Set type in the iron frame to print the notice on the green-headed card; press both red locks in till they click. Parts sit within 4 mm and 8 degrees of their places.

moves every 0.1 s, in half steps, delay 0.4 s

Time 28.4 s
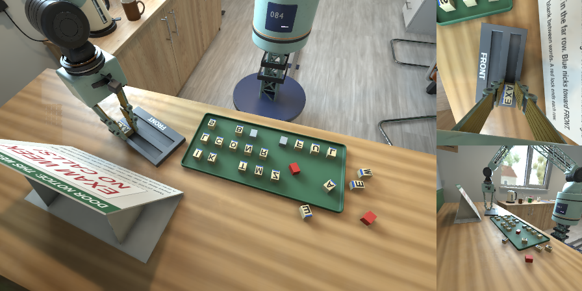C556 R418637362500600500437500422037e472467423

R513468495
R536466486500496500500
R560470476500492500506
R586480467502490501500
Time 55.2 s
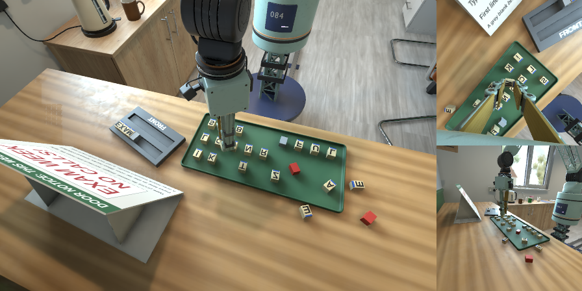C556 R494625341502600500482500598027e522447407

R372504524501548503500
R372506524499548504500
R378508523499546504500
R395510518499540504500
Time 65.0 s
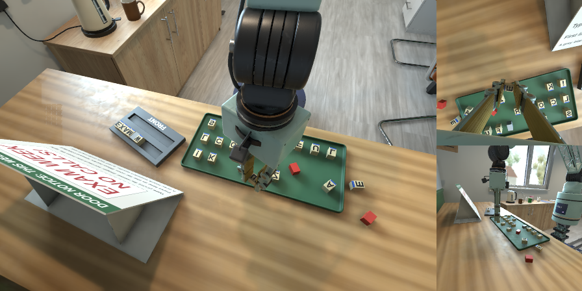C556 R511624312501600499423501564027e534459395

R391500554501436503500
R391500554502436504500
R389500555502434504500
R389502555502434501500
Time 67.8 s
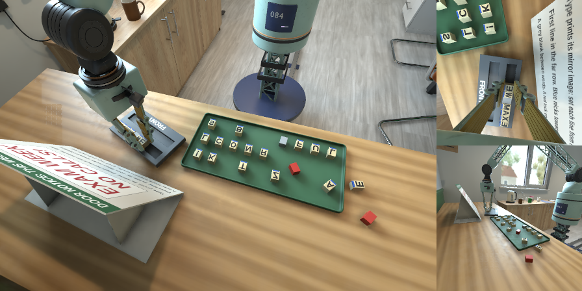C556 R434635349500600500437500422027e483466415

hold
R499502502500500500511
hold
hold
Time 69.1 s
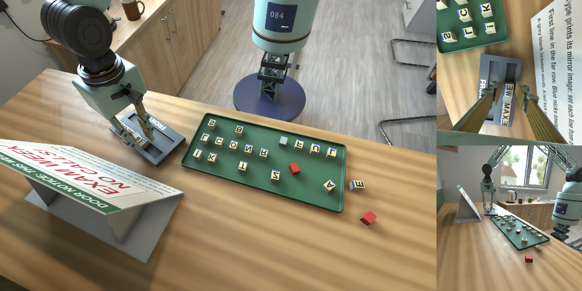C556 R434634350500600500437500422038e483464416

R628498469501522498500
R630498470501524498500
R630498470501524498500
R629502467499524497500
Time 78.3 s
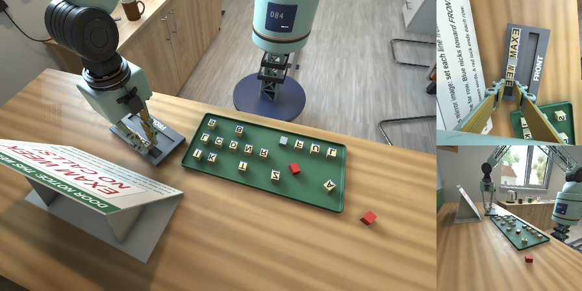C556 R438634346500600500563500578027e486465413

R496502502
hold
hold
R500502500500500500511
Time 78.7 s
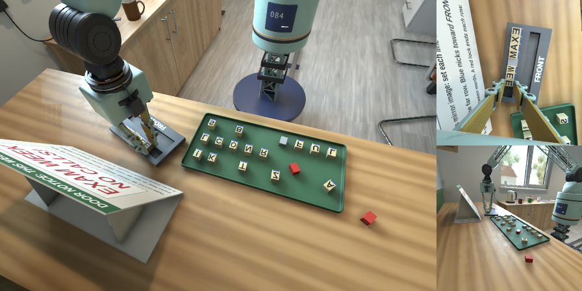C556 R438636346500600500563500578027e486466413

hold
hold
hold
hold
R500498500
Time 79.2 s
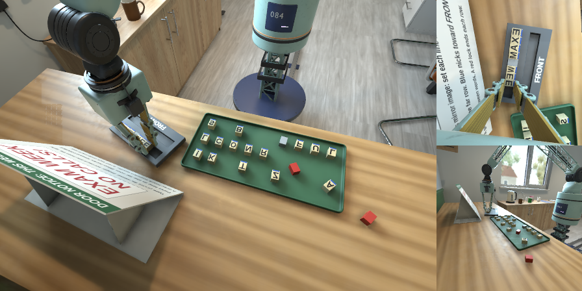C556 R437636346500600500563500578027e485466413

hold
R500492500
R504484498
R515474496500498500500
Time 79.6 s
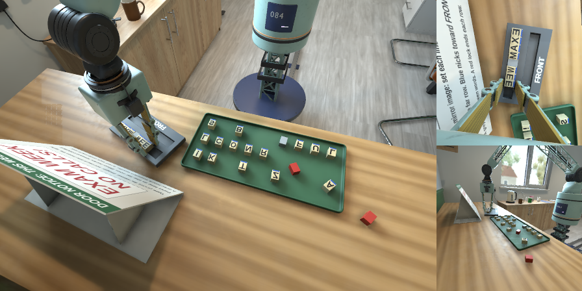C556 R437636347500600500563500578038e485467413

R529470493500494500500
R558468486500488500500
R586474481500484500506
R612486475502480501500
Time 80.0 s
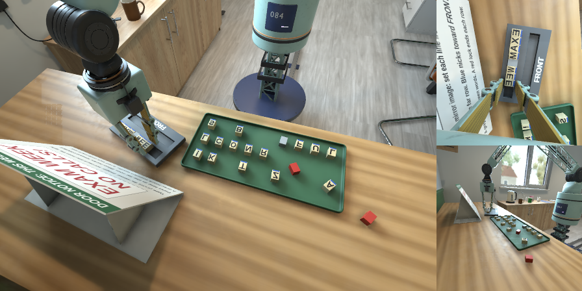C556 R437634346500600500563500578038e486465414

R621494472503478499500
R625502469501476498500
R621504472501476498500
R605508477501480498500
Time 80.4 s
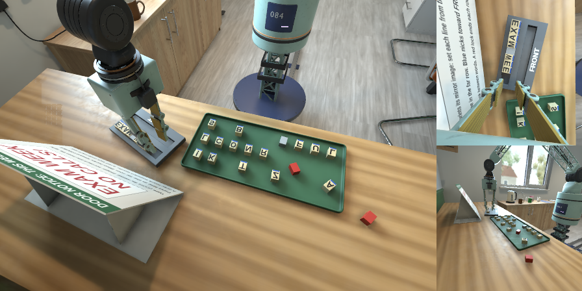C556 R449628344500600499556501583038e494458413

R583510482502484497500
R551512489501490496500
R526512494
R508512498
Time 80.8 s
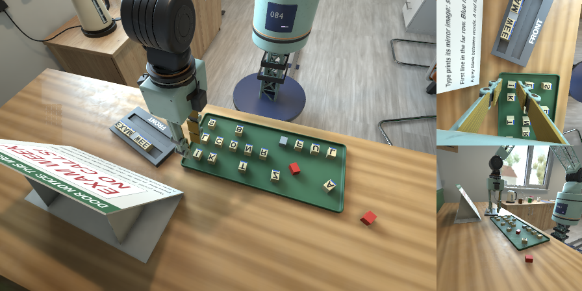C556 R476628338498600499541501591044e510453407

R500510500
R497506501
R498504499
hold
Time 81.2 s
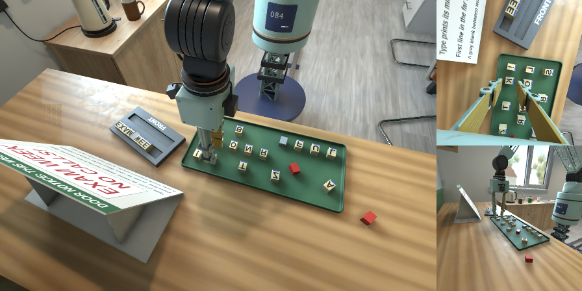C556 R489630335499600500534500594044e518453404

R500500500
hold
hold
R500508500
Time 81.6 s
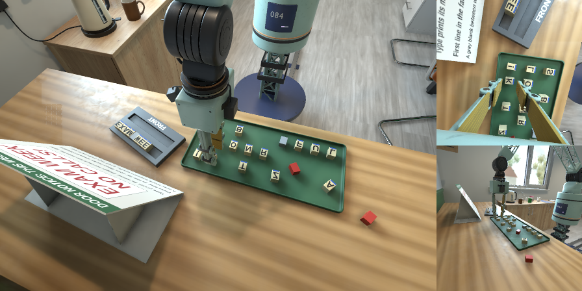C556 R489632335500600500534500594044e517455403

R499516502
R497524501
R500526500
R500522500
R500516500
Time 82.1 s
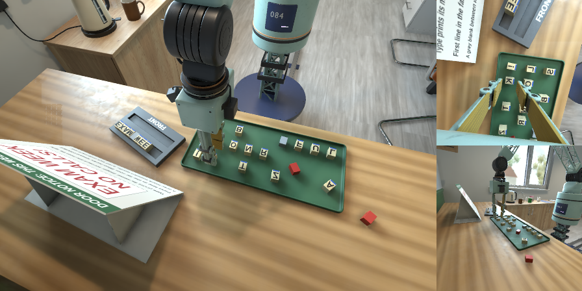C556 R489632335500600500534500594044e517455403

hold
R500502500
hold
R500500500500498500473
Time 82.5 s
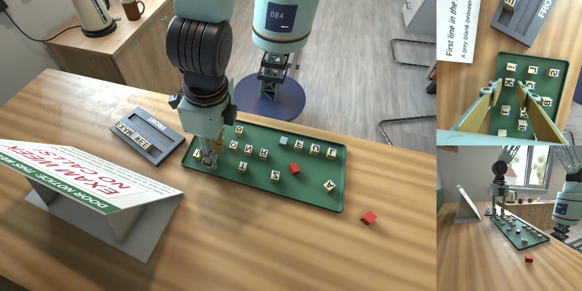C556 R489637335500600500534500594044e516459401

hold
R500500500500500500500
hold
hold
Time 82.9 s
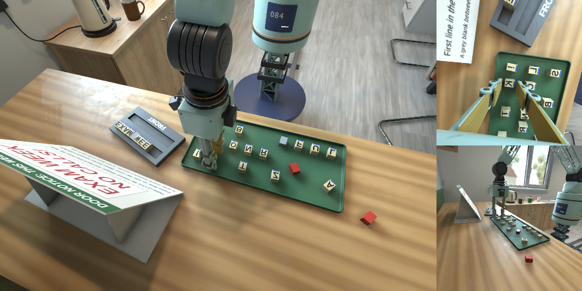C556 R489638335500600500534500594044e516459401

hold
hold
hold
R500492500
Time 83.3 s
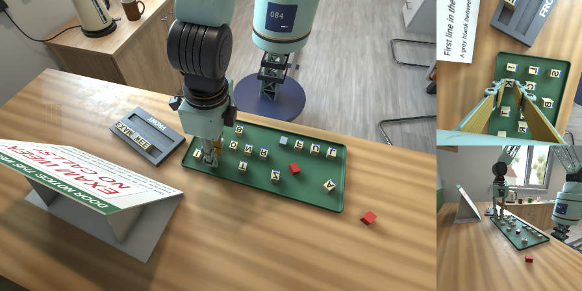C556 R489638335500600500533500594027e516459401

R500484500
R500472500
R497466501
R486462503501504498500
R469460506501508498500
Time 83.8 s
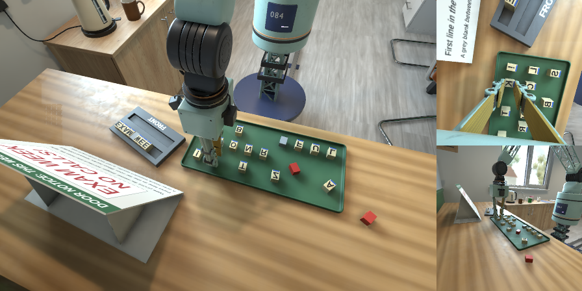C556 R489637335500600500533500594027e516459401

R440468510501512498500
R415476514500516500500
R393490519500522500500
R384498520500524500500
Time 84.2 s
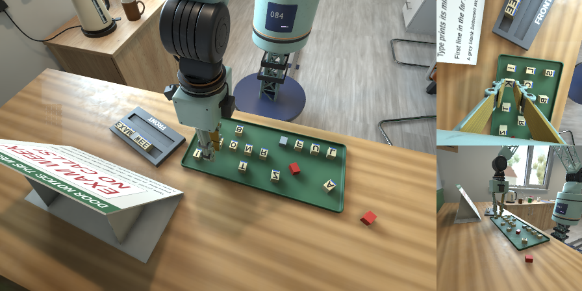C556 R486630336500600500535500594027e516454404

R384506520501524503500
R390508519501522503500
R409510516499518504500
R432512511499514504500
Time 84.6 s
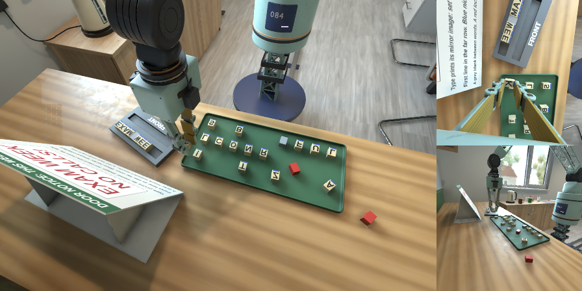C556 R467625339501600500548499588027e506453409

R462510506499508504500
R483510503499504504500
R497510501
R500508500
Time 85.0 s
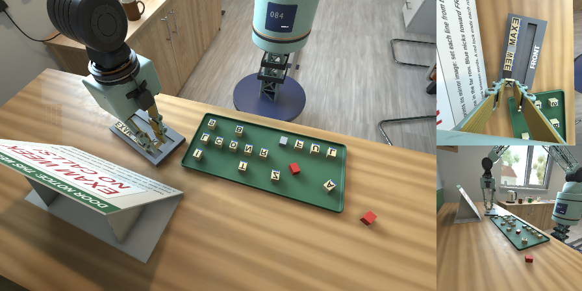C556 R445627342502600501560498580027e492460413

R501504498
R501504498
hold
hold
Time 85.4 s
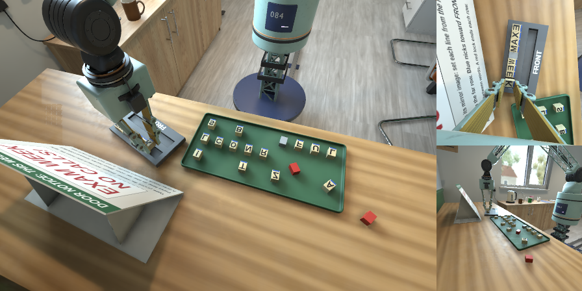C556 R442629343500600500563500578027e489462413

hold
R502506501
R502512501
R501518498
R500520500
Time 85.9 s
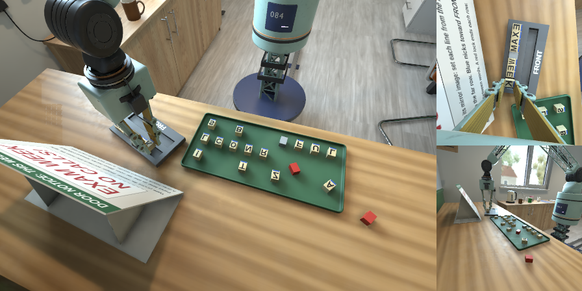C556 R442630343500600500563500578027e489463413

R500520500
R500518500
R500514500
R499512502
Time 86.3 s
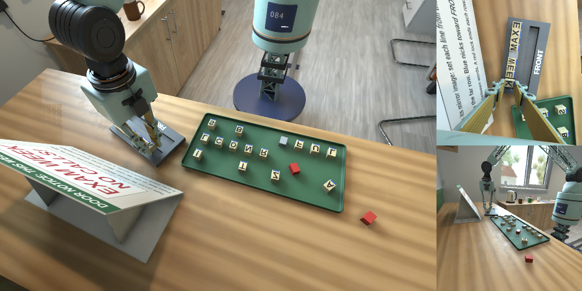C556 R442632343500600500563500578027e489464412

R495506504
R495502504
R498500503
hold
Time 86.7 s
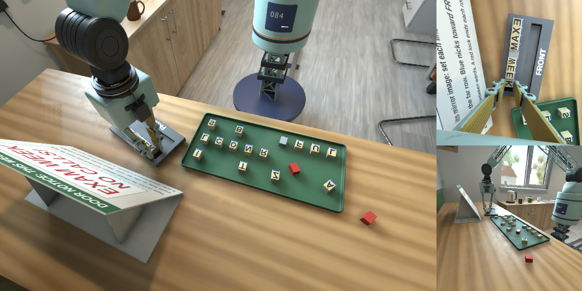C556 R442636343500600500563500578027e488467411

hold
R500500500500500500511
hold
hold
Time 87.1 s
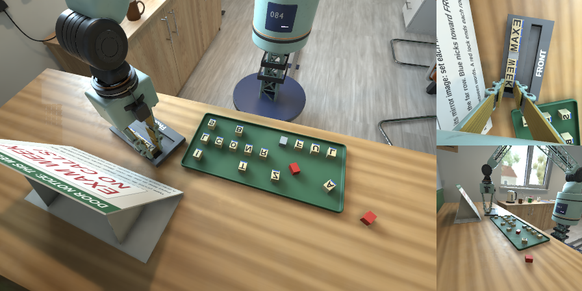C556 R441637343500600500563500578027e488467411

hold
hold
R500492500
R503484499
R507474500
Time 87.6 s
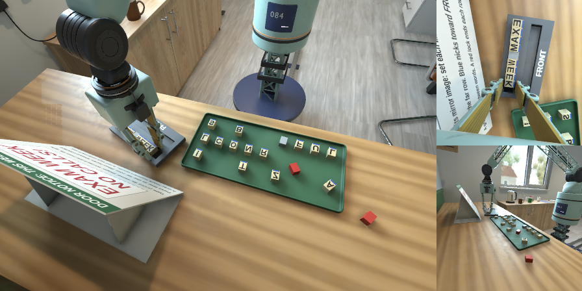C556 R441637344500600500563500578038e488467411

R517468500500498500500
R542466499500492500500
R570468497500488500506
R599482497503486499500
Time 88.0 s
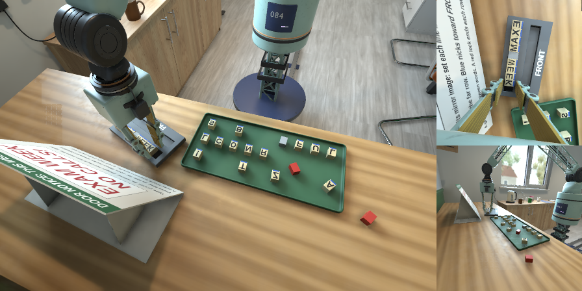C556 R442634344500600500563500578038e488466412

R616490497503482499500
R626498497501480498500
R629498496501480498500
R629500496502480497500
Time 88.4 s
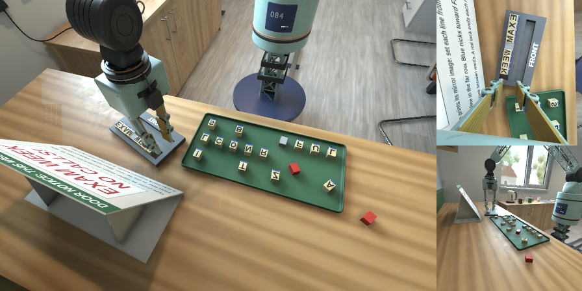C556 R453628343499600499558501582041e494458413

R629502496502480497500
R626506497502480497500
R623508497502480497500
R604508496501484496500
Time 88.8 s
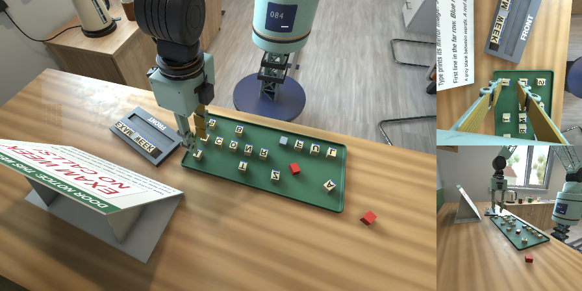C556 R480627343498600499545502589044e510450410

R582510498501488496500
R550512498501492496500
R524512500
R506510502
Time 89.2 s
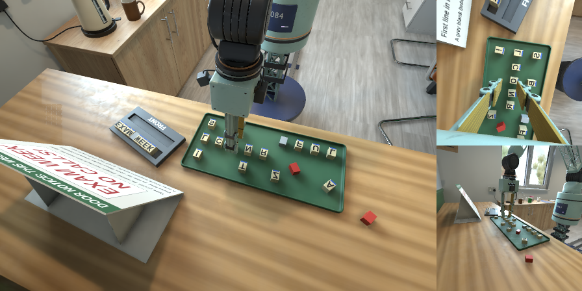C556 R507628343498600500532501595044e527446406

R500508500
hold
hold
R500500500
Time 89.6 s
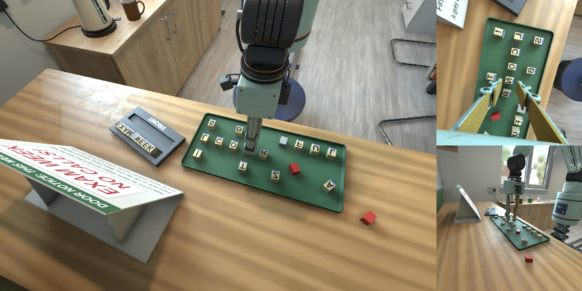C556 R516631342499600500527500596044e534446403

hold
hold
hold
R500508500
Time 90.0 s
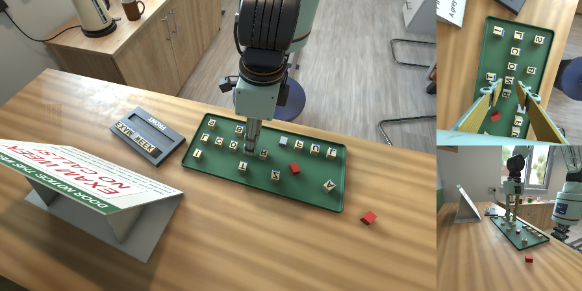C556 R516631342500600500527500596044e533447403

R500516500
R500526500
R500528500
R500524500
R498514499
hold
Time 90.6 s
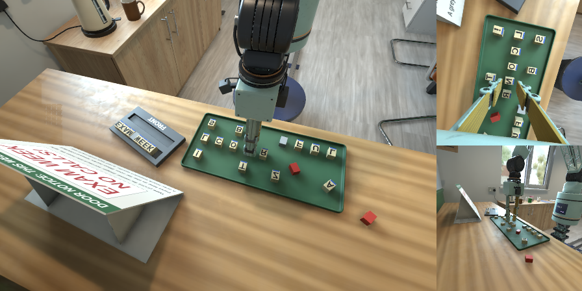C556 R516633342500600500527500596044e533448402

R500502500
R502500501500500500473
hold
hold
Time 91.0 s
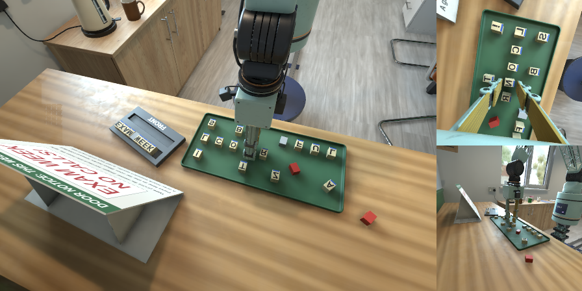C556 R516638342500600500527500596044e532452400

hold
hold
hold
hold
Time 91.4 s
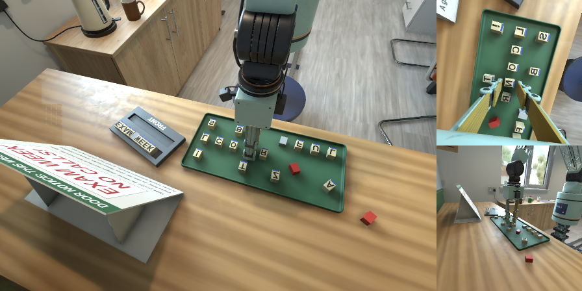C556 R516638342500600500527500596040e532452400

hold
R500492500
R500484500
R500472500
R496464502
R484460506
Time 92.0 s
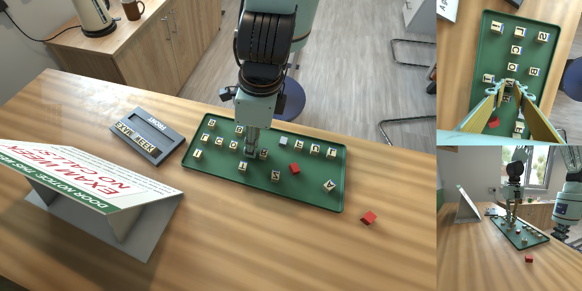C556 R516638342500600500527500596027e532452400

R468462512500504500500
R441468523501508498500
R415476532503510499500
R396488538500512500500
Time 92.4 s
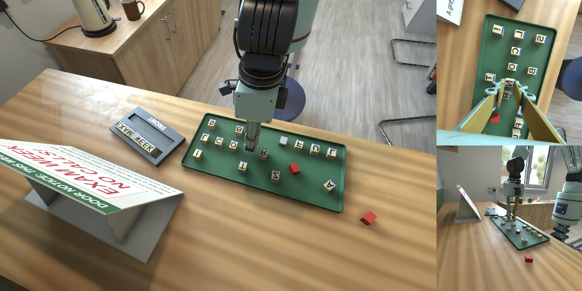C556 R516633343500600500527500596027e533448403

R389496542502514501500
R382500545501514503500
R382502545501514503500
R383500544501514503500
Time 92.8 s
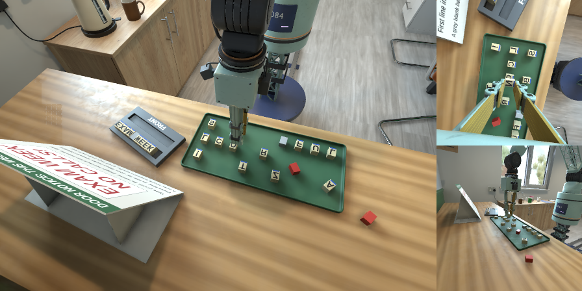C556 R504626347500600500532500595027e526443409

R383500544501514503500
R383500544502514504500
R383502546502514504500
R383502544502514504500
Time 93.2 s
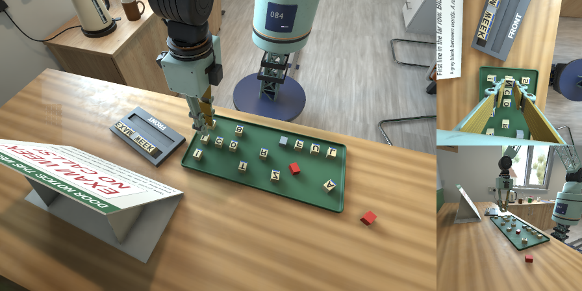C556 R479625356501600500541500591027e509443416

R383504544501514503500
R386506543499514504500
R391508542499512504500
R411512534501510506500
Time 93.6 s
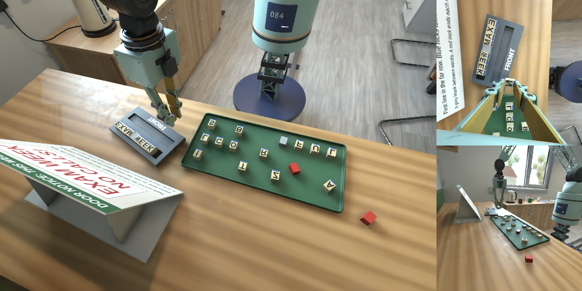C556 R454625365502600500551499586027e493446423

R433512524502508504500
R459510513
R481510506499502504500
R496508499
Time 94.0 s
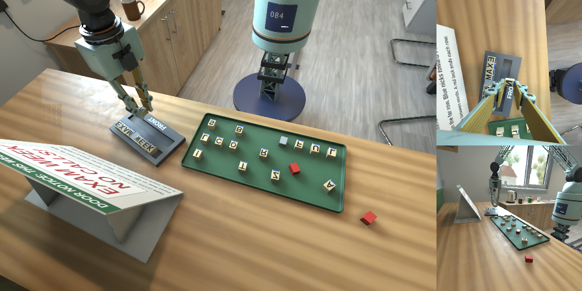C556 R429626374502600500559499581027e478451431

R501506498501500503500
R501504498
R500504500
R500502500
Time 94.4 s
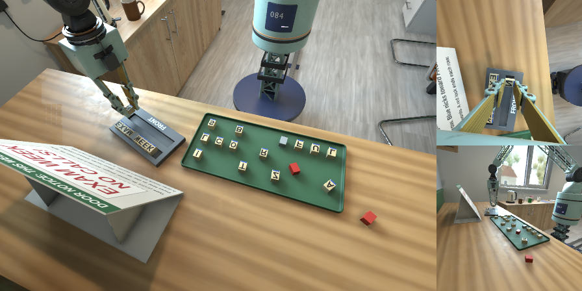C556 R419629378501600500562499578027e472455433

hold
hold
R500506500
R502512501
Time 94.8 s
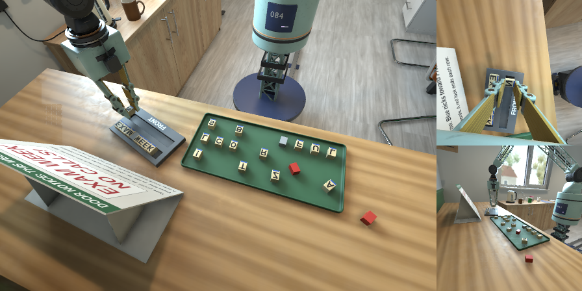C556 R419630378500600500562500578027e473455432

R500518500
R500518500
R500520500
R502518501
R500516500
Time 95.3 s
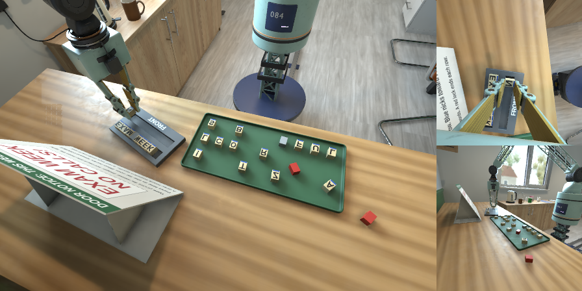C556 R419631378500600500562500578027e472456432

R499512502
R495506504
R495500504
R496500502
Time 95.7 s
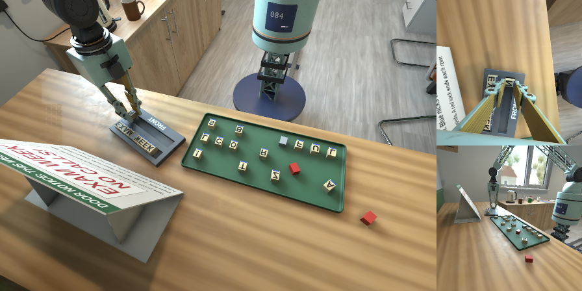C556 R419635378500600500562500578027e471459431

hold
hold
R499500502500500500511
hold
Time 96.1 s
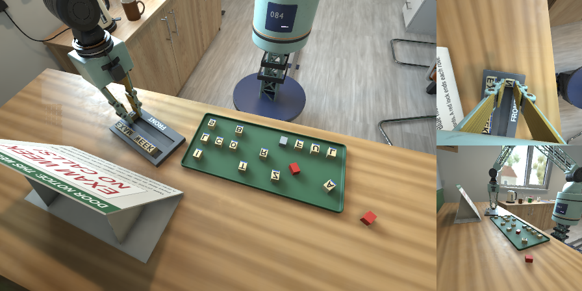C556 R419637378500600500562500578027e470460431

hold
hold
R501496498
R501488498
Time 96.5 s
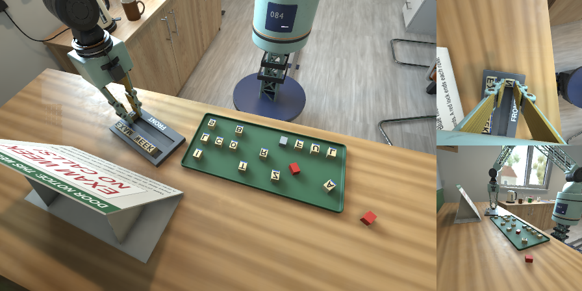C556 R418637379501600500563500578029e470460431

R505478496
R511468495
R531466487500498500500
R558468479500494500500
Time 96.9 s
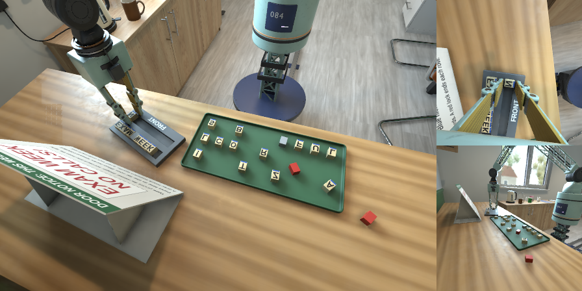C556 R418636379500600500563500578038e470460431

R585476468502490501506
R606488459502488501500
R618496452501488498500
R622500453501488498500
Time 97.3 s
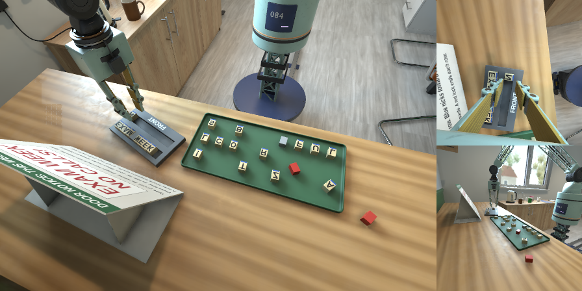C556 R423629377500600499562500579038e474455432

R622500453501486498500
R625500452499486497500
R622500453501486496500
R622502453501488496500
